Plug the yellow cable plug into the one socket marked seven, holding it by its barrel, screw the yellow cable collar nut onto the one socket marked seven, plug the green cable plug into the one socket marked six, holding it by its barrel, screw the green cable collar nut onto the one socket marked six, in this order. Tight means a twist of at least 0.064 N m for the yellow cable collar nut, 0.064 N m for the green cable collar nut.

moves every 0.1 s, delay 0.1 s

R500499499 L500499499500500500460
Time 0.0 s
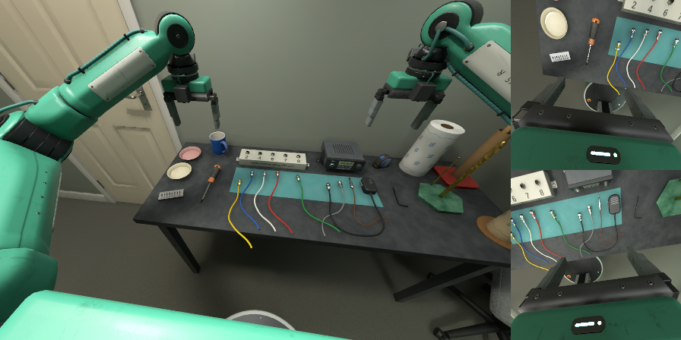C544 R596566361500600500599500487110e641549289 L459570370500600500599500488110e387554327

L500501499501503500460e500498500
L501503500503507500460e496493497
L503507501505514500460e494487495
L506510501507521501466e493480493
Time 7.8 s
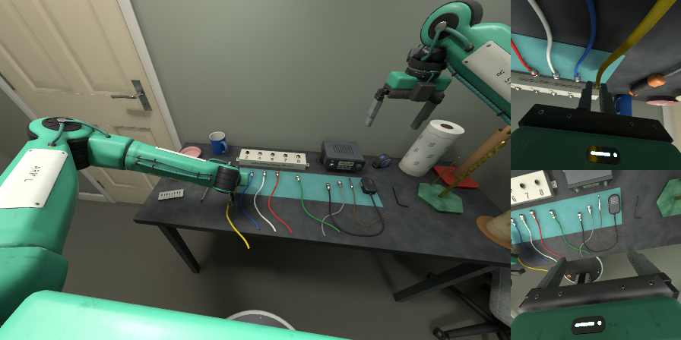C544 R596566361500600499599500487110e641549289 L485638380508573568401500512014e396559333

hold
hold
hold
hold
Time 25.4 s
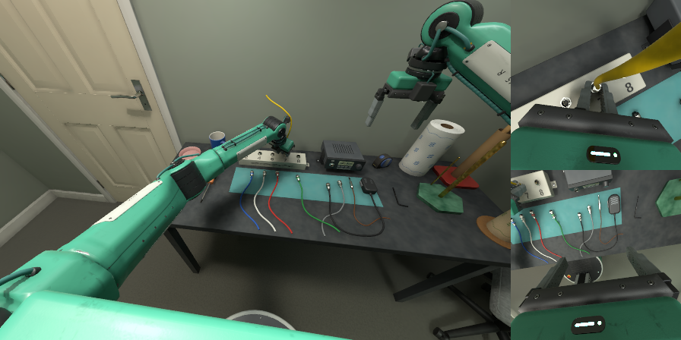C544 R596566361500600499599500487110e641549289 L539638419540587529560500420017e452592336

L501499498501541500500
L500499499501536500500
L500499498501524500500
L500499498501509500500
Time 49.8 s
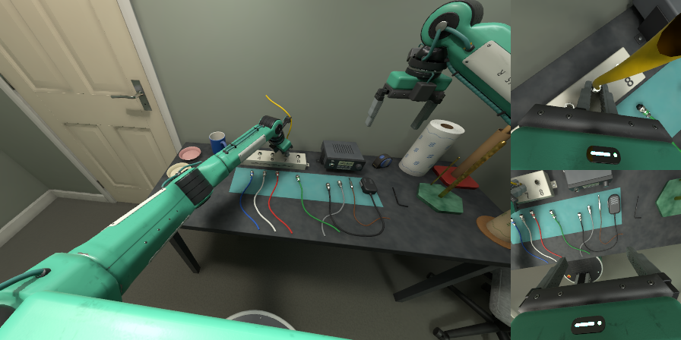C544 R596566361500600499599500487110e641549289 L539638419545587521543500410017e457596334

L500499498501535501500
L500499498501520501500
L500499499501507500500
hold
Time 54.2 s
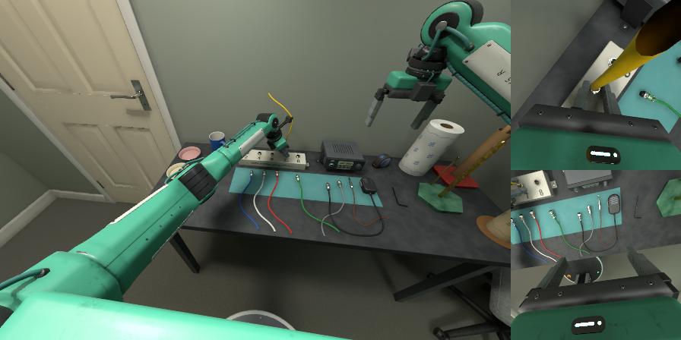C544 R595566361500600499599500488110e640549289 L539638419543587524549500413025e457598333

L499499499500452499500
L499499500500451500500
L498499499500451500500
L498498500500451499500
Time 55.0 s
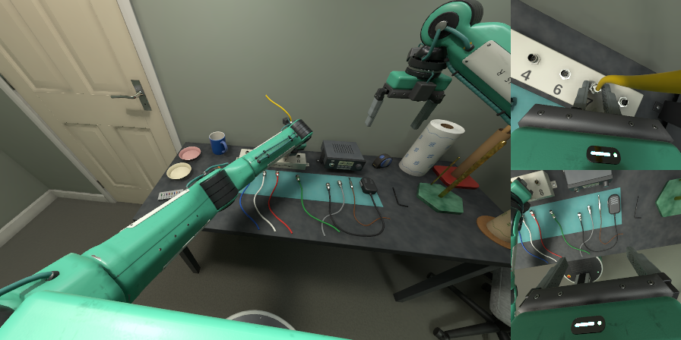C544 R595566361500600499599500487110e640549289 L538638420486587548596500529025e479592328

L498499498
L498498498500498500500
L498499498
hold
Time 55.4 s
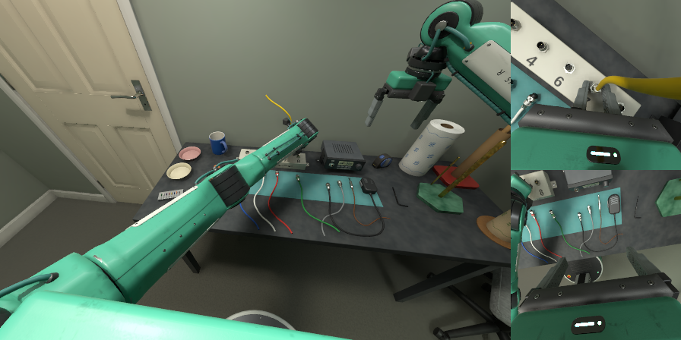C544 R595566361500600499599500487110e640549289 L538638420481587547593500537025e483590327

L499499498500505500490
L499499498500512500500
L499499499500524500500e471515507
L499499499500537500500
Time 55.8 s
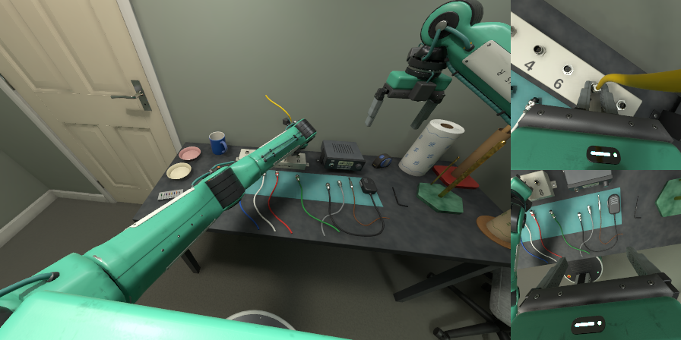C544 R595566361500600499599500487110e640549289 L538638420490587549598500520017e475594329

L499499499500546500496
L500499499500549500500
L500499499500549501500
L500499499501550501500
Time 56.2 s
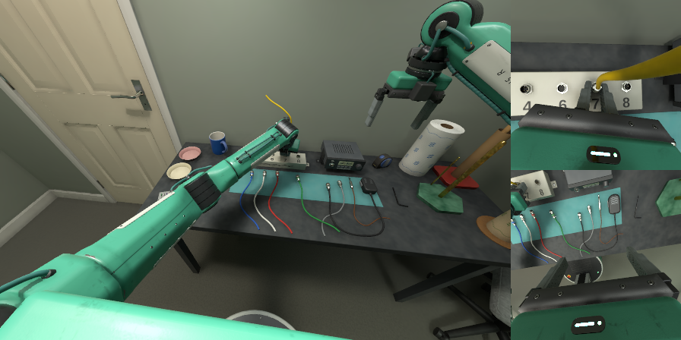C544 R595566361500600500599500487110e641549289 L539638420520587546592500461017e462600331

L500499499501549500500
L500499499501548500500
L500499498501545500500
L500499499501540501500
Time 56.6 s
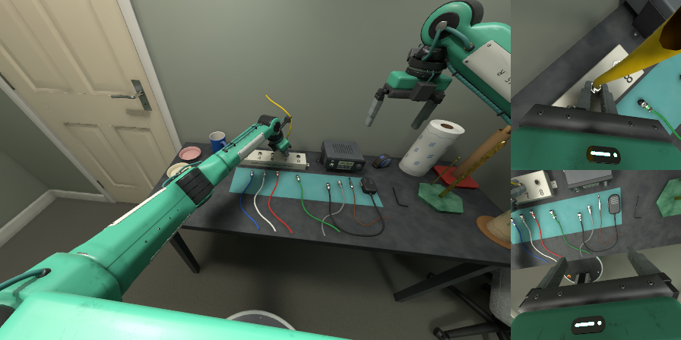C544 R596566361500600500599500487110e641549289 L539638419547587518536499407017e459595334

L500499498501528501500
L500499498501513500500
hold
hold
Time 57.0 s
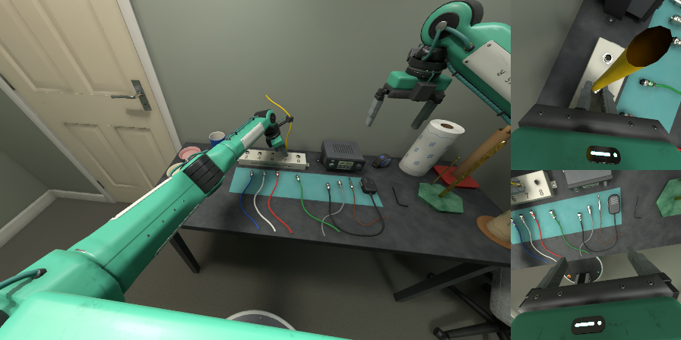C544 R595566361500600499599500487110e640549289 L539638419550587505512500401017e465587335

hold
L500499499501492500510
L500499499500482500508
L498500499500469500500
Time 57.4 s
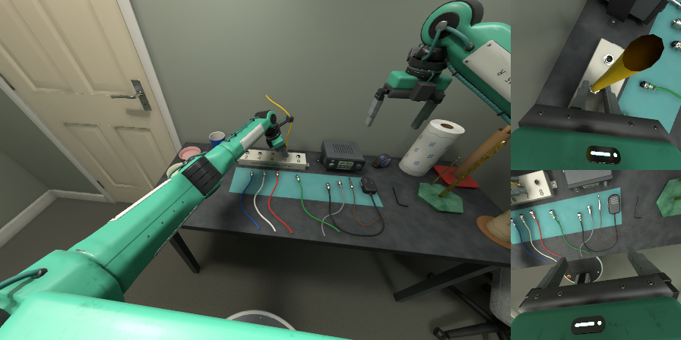C544 R595566361500600499599500487110e640549289 L539638419549587510519500402026e464589335

L497499500500459500500
L498499499500454499500
L499498499500452499500
L498498500500451500500
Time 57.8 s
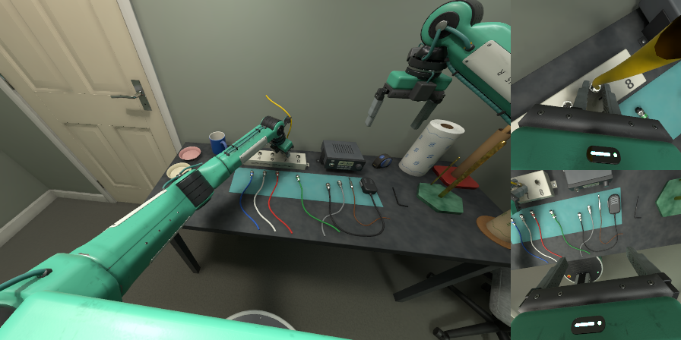C544 R595566361500600499599500487110e641549289 L539638420531587538577500436025e457601332

L499498500500451500500
L499499499500451499500
L497500499500451500500
L497499499500456500500
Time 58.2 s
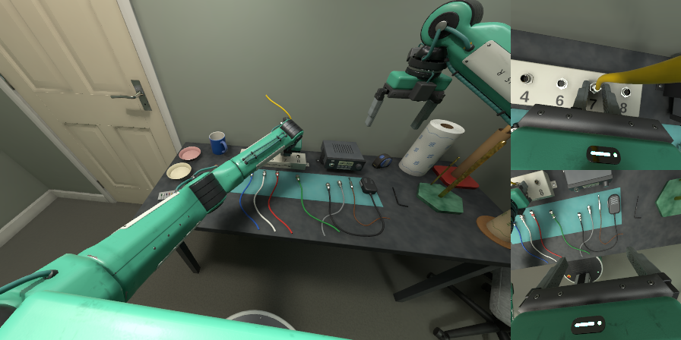C544 R595566361500600499599500487110e640549289 L538638420499587550600500502025e470598329

L498498498500463500500
L498499498500478500500
hold
L497499498500498500500
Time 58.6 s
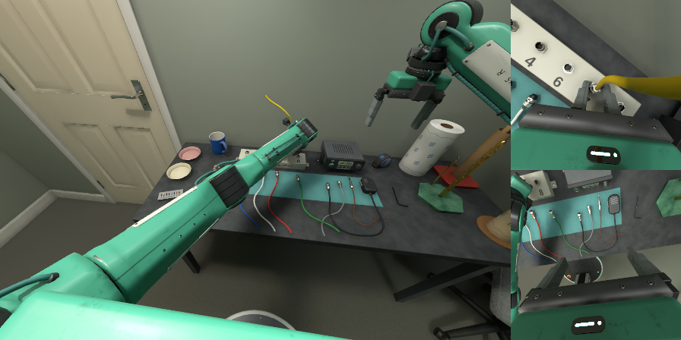C544 R595566361500600499599500487110e640549290 L538638420482587546593500537025e482590327

hold
hold
L500498498500508500489
L500498498500518500500
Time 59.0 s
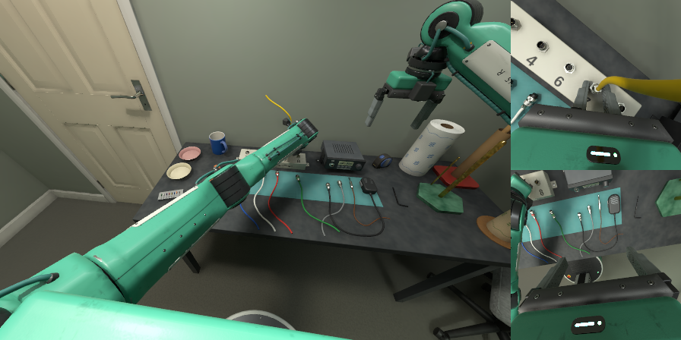C544 R595566361500600499599500487110e640549289 L538638420482587546593500536023e483590327

L499499499500532500500
L500499499500543500495e456521507
L500499499501549500495
L500499499501549500500
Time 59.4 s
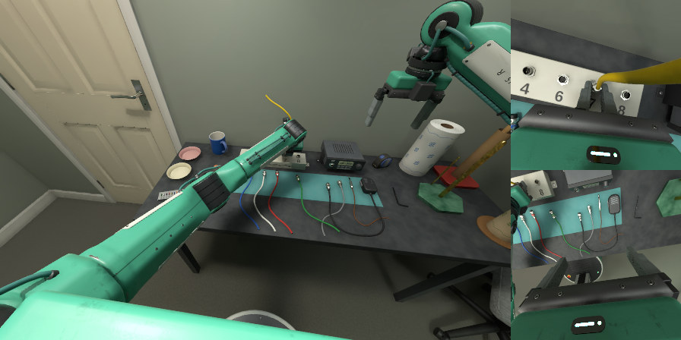C544 R595566361500600499599500487110e641549289 L538638420511587549598500478017e464600330

L500499499500549500500
L500499498500550501500
L500499498501549501500
L500499498501548500500
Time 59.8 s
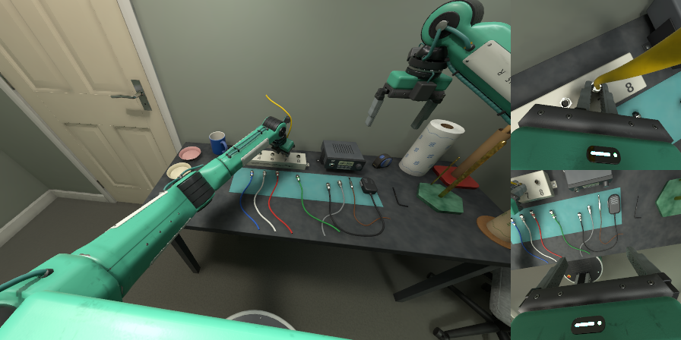C544 R596566361500600499599500487110e641549289 L539638419541587529558499419017e457599333

L500499498501542500500
L500499498501535500500
L500499498501520500500
L499499498501507500500
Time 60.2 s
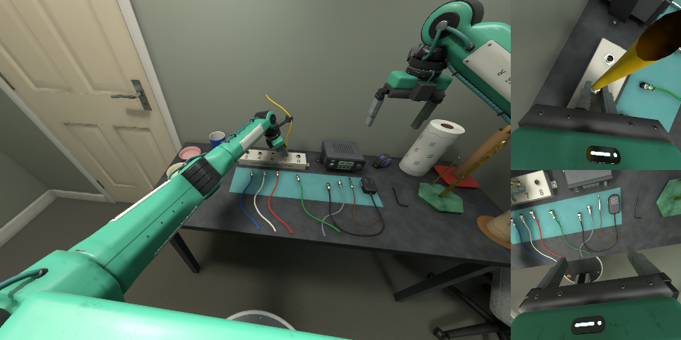C544 R596566361500600499599500487110e641549289 L539638419550586506514499401017e463590335

hold
L499499499501500500500
hold
hold
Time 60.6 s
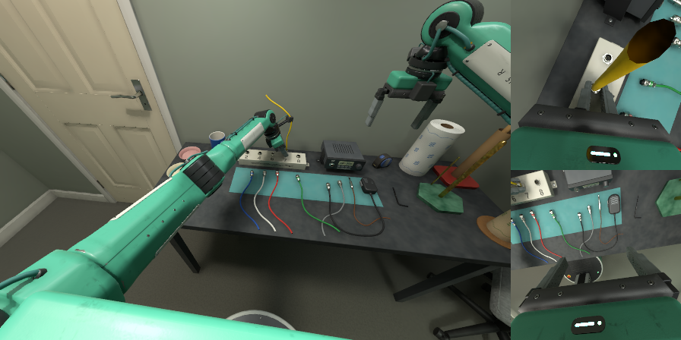C544 R595566361500600499599500487110e641549289 L539638419550587505512500401017e465588335

L500499499500492500510
L500499499500482500508
L499499499501469500500
L497499500501459500500
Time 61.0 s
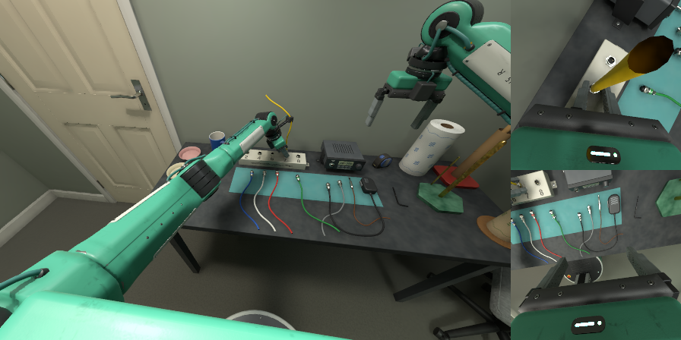C544 R595566361500600499599500487110e640549289 L539638419546587518536500407025e459595334

L498498499500454500500
L499498499500452499500e504507496
L499499500500451499500
L498499500500451499500
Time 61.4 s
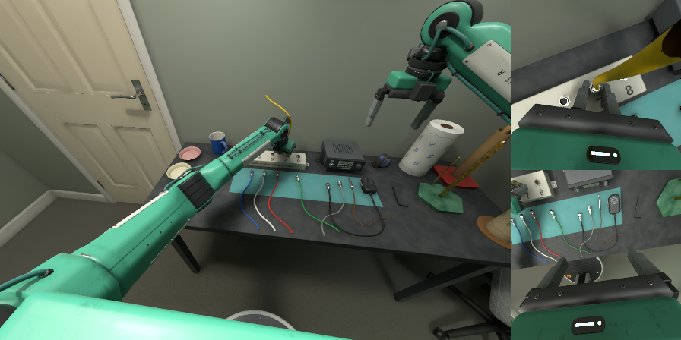C544 R595566361500600500599500487110e641549289 L538638420524587544587500451025e459601331

L498499499500451500500
L498499499500452500500
L498499498500457500500
L498498498500463500500
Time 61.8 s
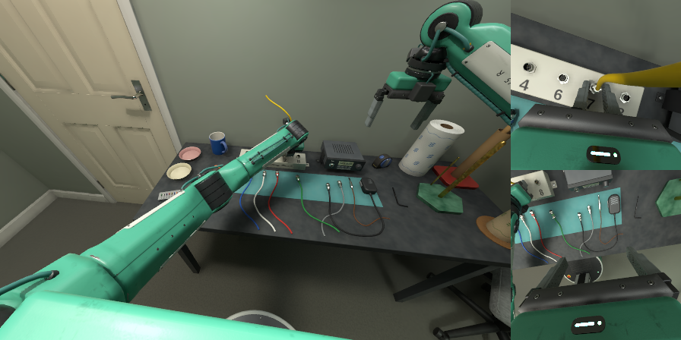C544 R595566361500600499599500487110e640549289 L538638420491587549599500517025e475595329

L498498498500477500500
L498499498500491500500
hold
hold
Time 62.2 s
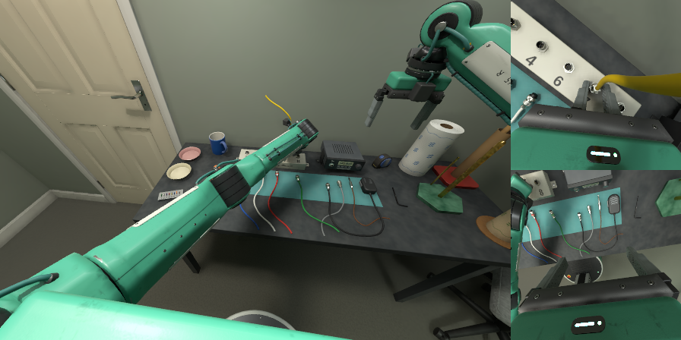C544 R595566361500600499599500487110e640549289 L538638420481587546593500537025e483590327

L499498498500509500489
L499498498500518500500
L498499499500531500500e462522507
L500499499500543500500
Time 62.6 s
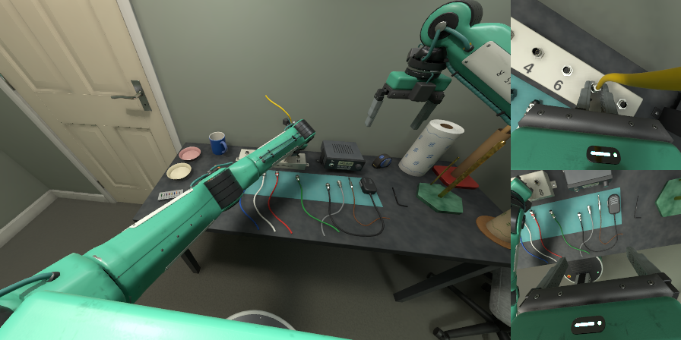C544 R595566361500600499599500487110e640549289 L538638420489587549598500521017e478593328

L500499499500549500500
L500499499500549500495
L501499499500550500500
L501499498501549500500
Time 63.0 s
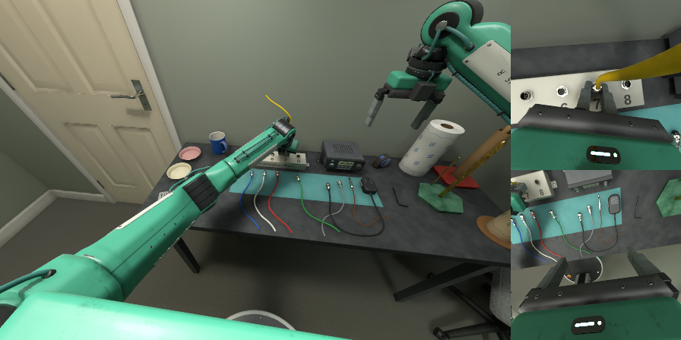C544 R595566361500600500599500487110e641549289 L539638420527587541584500445017e458601331

L501499498501549500500
L501499498501548501500
L501499498501543501500
L500499498501535500500
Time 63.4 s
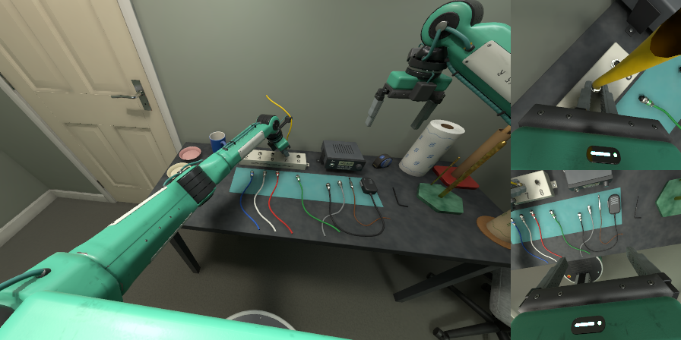C544 R596566361500600500599500487110e641549289 L539638419546587518537499407017e458597333

L500499498501522500500
hold
hold
hold
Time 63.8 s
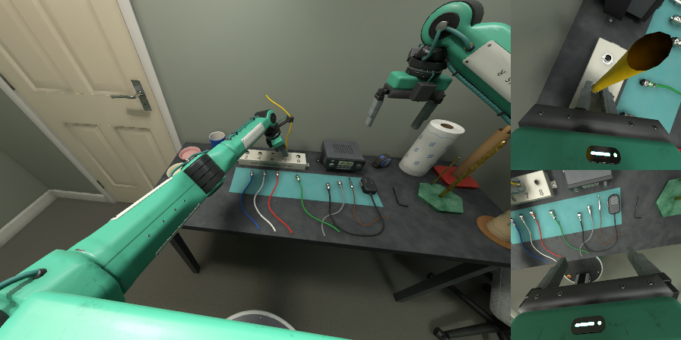C544 R596566361500600499599500487110e641549289 L539638419549587505512500401017e466587335

hold
L499499499501504500500
L499499498501507500500
L499499498500505500500
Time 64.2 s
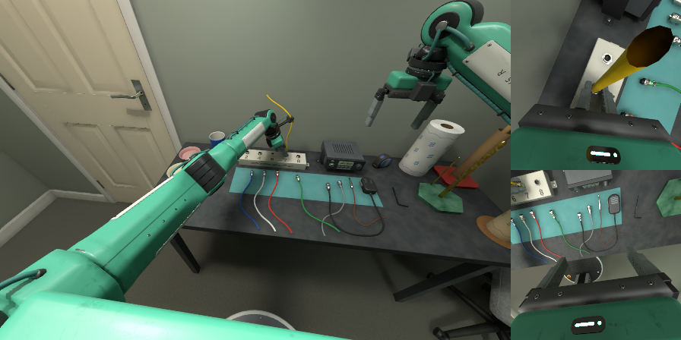C544 R596566361500600500599500487110e641549289 L539638419550587503506500400017e468585335

hold
hold
hold
hold
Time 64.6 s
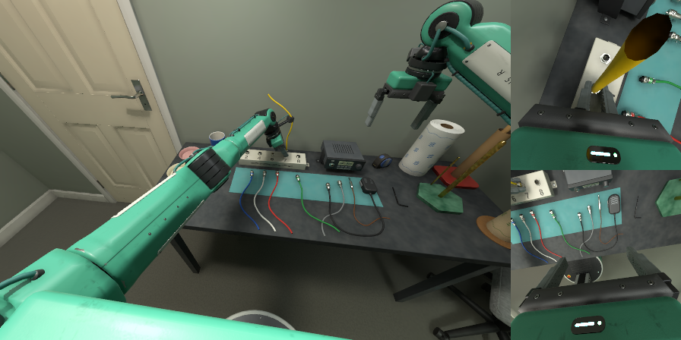C544 R595566361500600499599500487110e641549289 L539638419550587502504499400017e470583335

L499498499501491500510
L499498499501480500508
L497499499501468500500
L497499499500459499500
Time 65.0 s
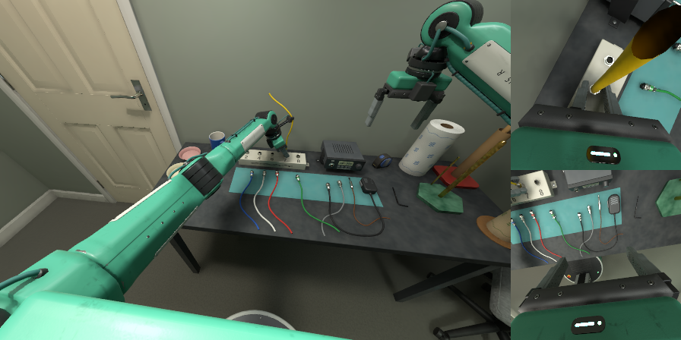C544 R595566361500600499599500487110e640549289 L539638419547587515531500405025e460594334

L498498499500454499500
L499498499500451499500
L499499500500449499500
L498499500500447499500
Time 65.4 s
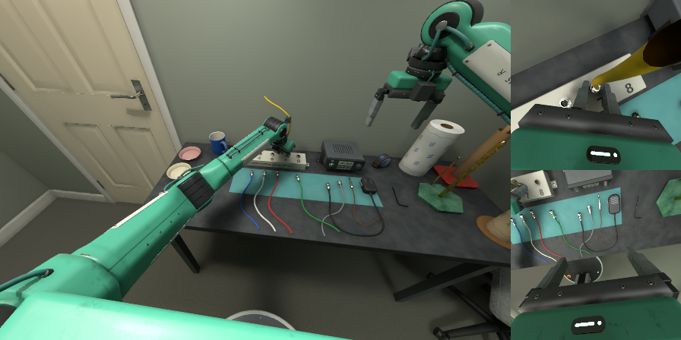C544 R595566361500600499599500487110e641549289 L539638420526587542585500447025e459601331

L498499499500449500500
L498498499500454500500
L498498499500466500500
L498498499500483500500
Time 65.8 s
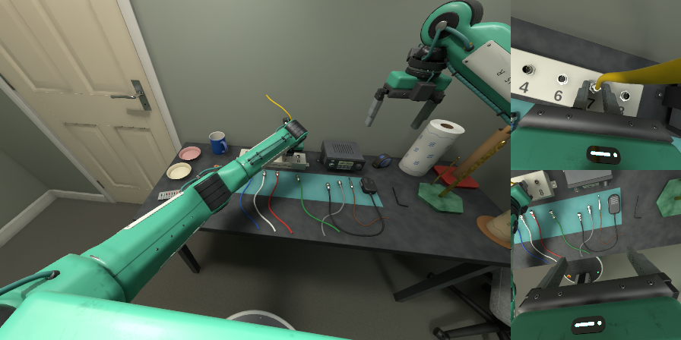C544 R595566361500600499599500487110e640549289 L538638420496587550600500509025e472597329

L497499499500495500500
hold
hold
hold
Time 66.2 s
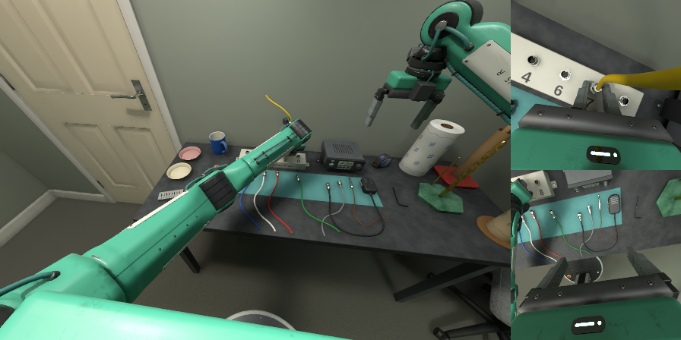C544 R595566361500600499599500487110e640549289 L538638420493586550599500513025e474597329

L500500498500506500489
L500500499500514500500
L500500499500525500500
L500499499500534500494e471508505
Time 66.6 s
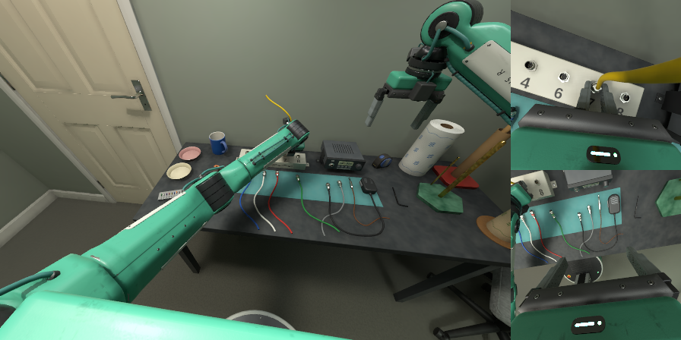C544 R595566361500600500599500487110e640549290 L538638420503587550600500493018e469600329

L500499499500539500500
L500498499500538500500
L500498498500534500500
L500498498501529500500
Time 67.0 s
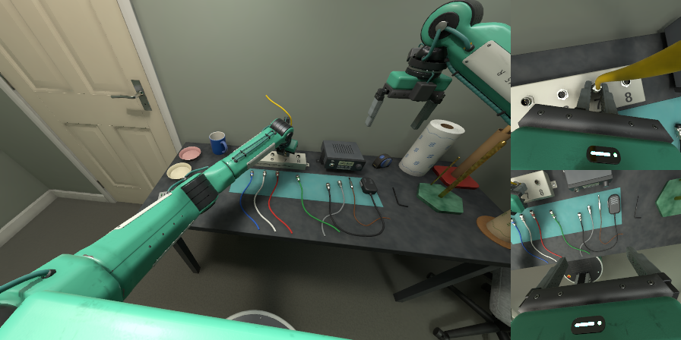C544 R596566361500600499599500487110e641549289 L539638420526587542585500448017e460601331

L500498499501517500500
hold
hold
hold
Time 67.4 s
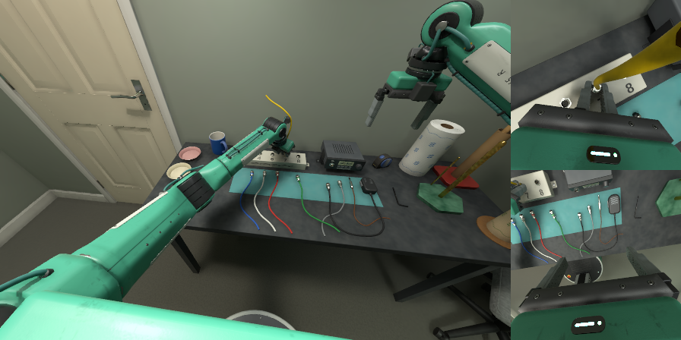C544 R596566361500600499599500487110e641549289 L539638420534587536573500431017e457601332

L500498499500504500500
L500498499500507500500
hold
hold
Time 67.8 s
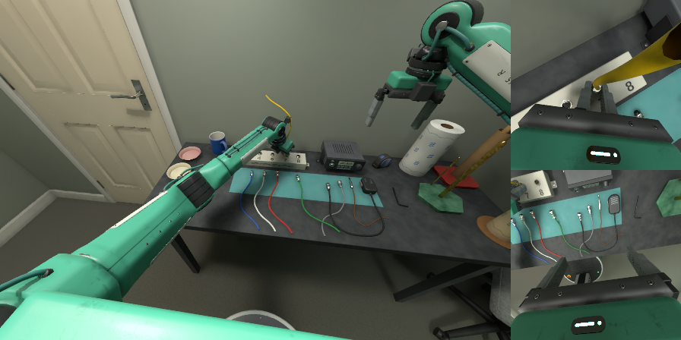C544 R596566360500600499599500487110e641549289 L539638420536587534568500427017e457600332

hold
L499498498500500499513
hold
L499499499500500500500
hold
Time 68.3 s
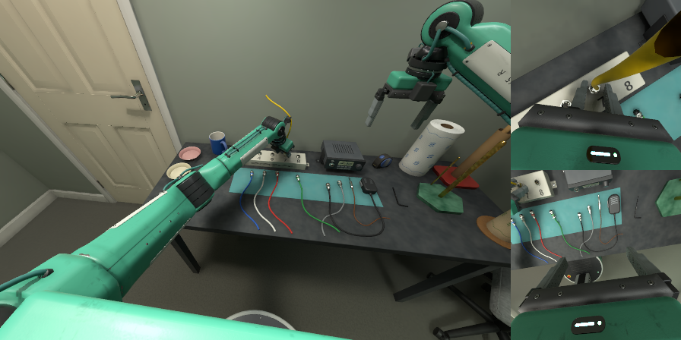C544 R595566361500600499599500487110e640549289 L539638419537587534568500427030e457600332

hold
hold
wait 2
L497499499
hold
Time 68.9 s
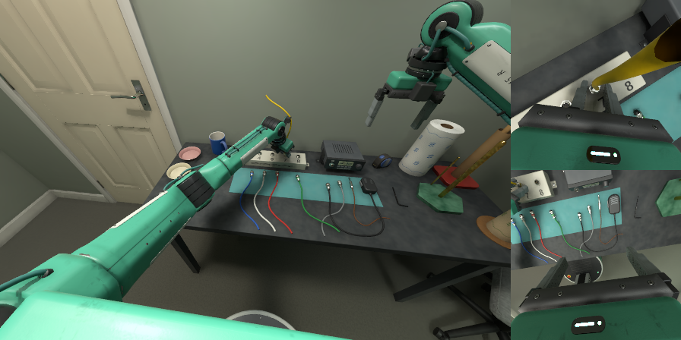C544 R595566361500600499599500487110e640549289 L539638420537587534568500427030e457600332

hold
L499499499
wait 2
L497498497500498500500
L496496495500495500500
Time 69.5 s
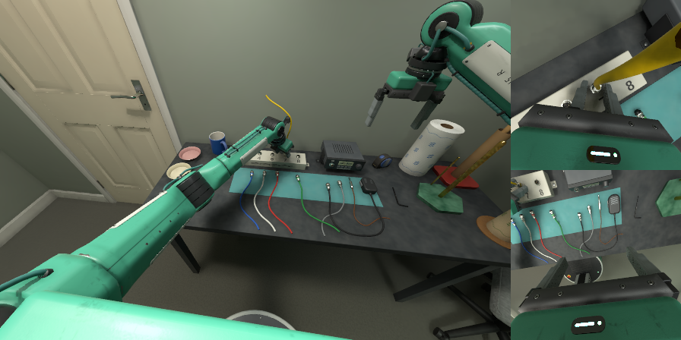C544 R595566361500600499599500487110e640549289 L538638420537587534568500427030e456601332

L494495491500491500500
L493493488500488500500
L492492485500483500500
L491491483500479500500
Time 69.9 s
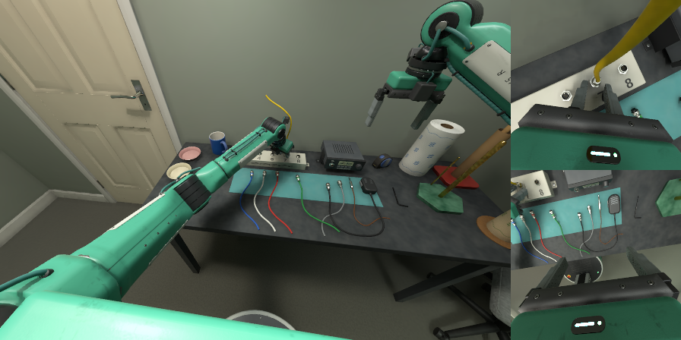C544 R595566361500600499599500487110e640549289 L536636416531587539578500438030e452605331

L493492481500476500500
L495491480501476501500
L498491481502482503500e506501498
L500491483504490506500
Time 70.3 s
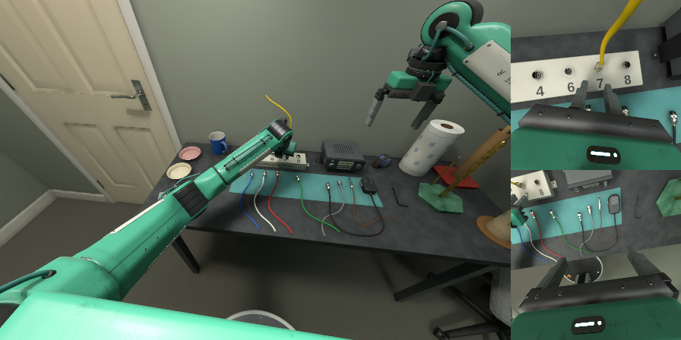C544 R595566361500600499599500487110e641549289 L534633409518587547593501463030e452608329

L501492486506502511500
L503492487507514516500
L505492490508524520500
L506494491508529523500
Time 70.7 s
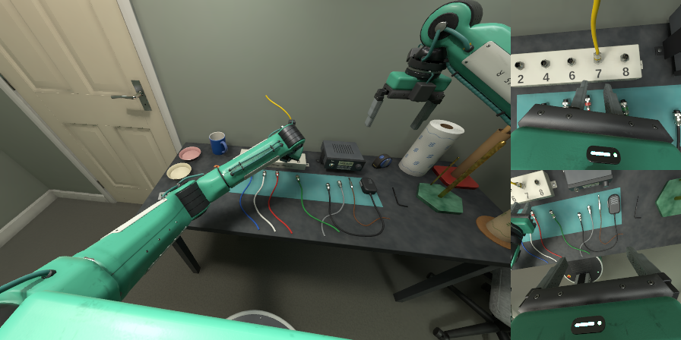C544 R595566361500600499599500487110e640549289 L535630403505584554591518463030e453606330

L507494491508531525500
L507495490508530525500
L507496490508530527500
L506497491507530527500e500479510
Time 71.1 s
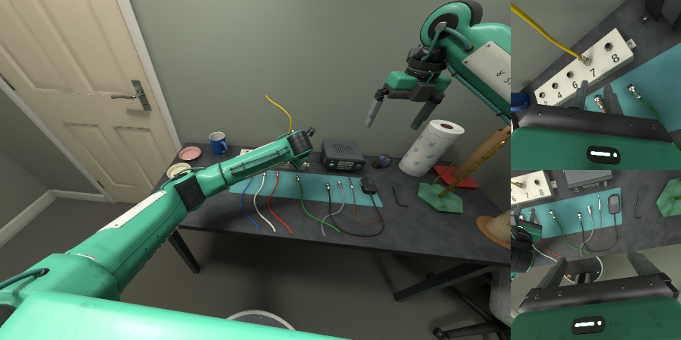C544 R595566361500600499599500487110e640549289 L538628400502578563556551435030e451601333

L506498491507529528500
L506499491507528528500
L507501490506527529500
L507502490506526530500
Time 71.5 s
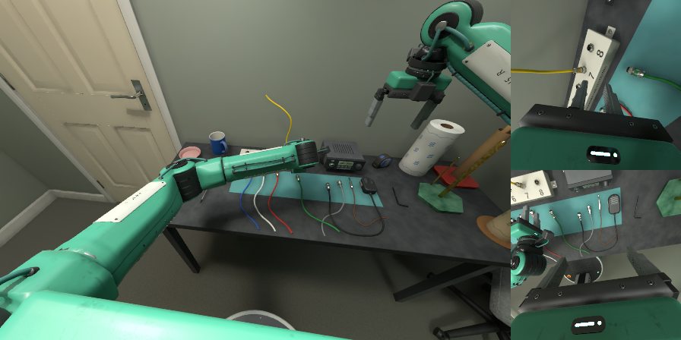C544 R595566361500600499599500487110e640549289 L541628396500570571493571430030e451590337

L507503490506525531500
L507504490506525532500
L507506491505524532500e513480503
L507507490505524532500e514481502
